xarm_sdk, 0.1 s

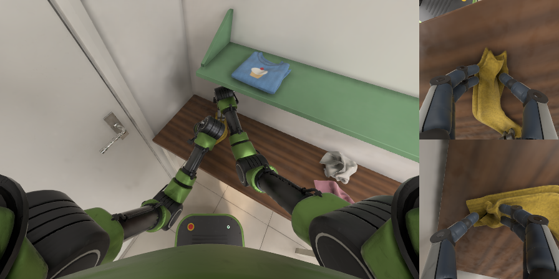R 701 -64 827, 0 0 -100, -100 5 0, 35, tips 0 -27 145, 12 25 146, -12 26 147. L 504 34 825, 0 0 -100, 78 63 -1, 34, tips 0 26 145, 12 -25 146, -12 -25 146. Base. Camera 103 0 1531, 52 0 -85, 0 -100 0
right.set_servo_cartesian([701.5, -64.3, 827.1, 179.9, 0.2, -92.7])
right.set_gripper_position(237)
right.move_thumb(0.0, -26.7, 145.5)
right.move_index(11.5, 25.3, 146.3)
right.move_middle(-11.5, 25.7, 146.5)
left.set_servo_cartesian([504.0, 33.6, 824.8, -179.7, 0.0, 128.7])
left.set_gripper_position(230)
left.move_thumb(0.0, 26.2, 145.1)
left.move_index(11.5, -25.1, 146.3)
left.move_middle(-11.5, -25.1, 146.4)
base.move(0.0, 0.0, 0.0)

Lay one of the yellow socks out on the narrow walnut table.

right.set_servo_cartesian([703.1, -64.3, 827.0, 180.0, 0.2, -92.7])
right.set_gripper_position(239)
right.move_thumb(0.0, -26.8, 145.4)
right.move_index(11.5, 25.4, 146.2)
right.move_middle(-11.5, 26.1, 146.2)
left.set_servo_cartesian([503.9, 33.6, 824.9, -179.7, 0.0, 128.7])
left.set_gripper_position(229)
left.move_thumb(0.0, 26.9, 144.8)
left.move_index(11.5, -25.0, 146.3)
left.move_middle(-11.5, -25.0, 146.5)
base.move(0.0, 0.1, 0.0)
